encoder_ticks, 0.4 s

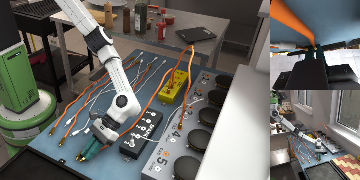R joints -16 39 76 49 -100 -63 -81, 753 -332 18, -28 -74 -61, 94 -35 0, 12. Torso joints 591. Base. Camera 1153 -726 721, -37 70 -61, 88 48 1
1867,2493,2916,2611,913,1330,1131,12,591,0,0,2048

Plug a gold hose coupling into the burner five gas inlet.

1856,2495,2921,2634,924,1331,1113,0,591,0,0,2048
